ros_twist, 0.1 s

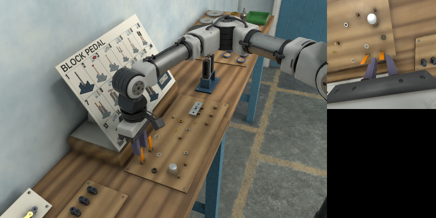R 705 162 66, 0 -1 -100, -1 100 -1, 26. Camera 354 624 643, 39 -69 -61, -89 -45 -7

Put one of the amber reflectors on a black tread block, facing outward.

twist: {linear: {x: 0.000, y: 0.000, z: -0.005}, angular: {x: 0.00, y: 0.00, z: 0.00}}
gripper: {position: 0.026}
